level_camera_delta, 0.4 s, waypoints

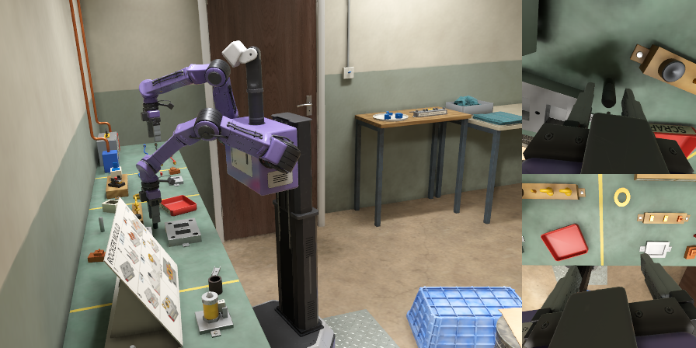R -499 461 2040, 0 100 0, -46 0 89, 94. L -451 708 1694, 0 100 0, -46 0 89, 44. Base. Camera 755, -1 31 95, 100 4 0

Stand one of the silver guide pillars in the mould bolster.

R500500500500500500500 L500500500500500500456 B500500500
